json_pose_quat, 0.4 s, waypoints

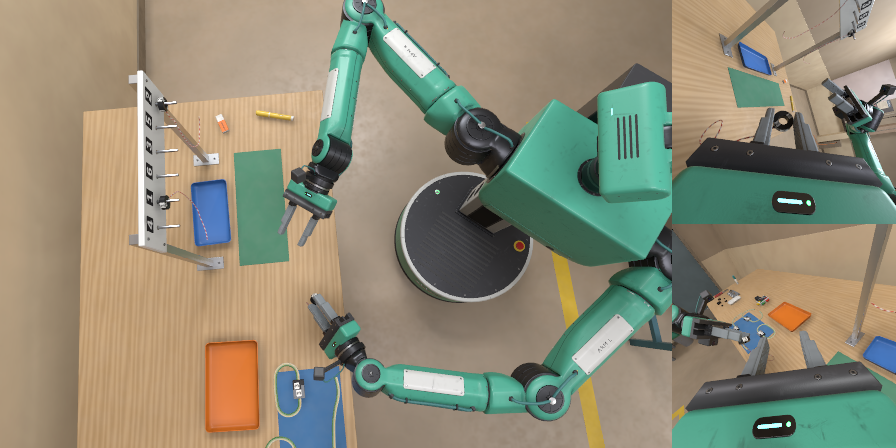R 498 -466 296, 93 11 -36, 7 -99 -14, 46. L 596 -331 236, -29 -91 -28, -65 -3 76, 29. Camera 568 -289 1261, -15 -11 -98, -58 82 0
{"right": {"position": [0.498, -0.466, 0.296], "rotation": [0.075, -0.823, 0.012, -0.563], "gripper": 0.046}, "left": {"position": [0.596, -0.331, 0.236], "rotation": [0.589, 0.709, -0.373, 0.103], "gripper": 0.029}}

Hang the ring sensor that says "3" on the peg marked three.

{"right": {"position": [0.530, -0.383, 0.263], "rotation": [0.132, -0.796, -0.089, -0.585]}, "left": {"position": [0.602, -0.338, 0.267], "rotation": [0.648, 0.693, -0.314, 0.044], "gripper": 0.019}}
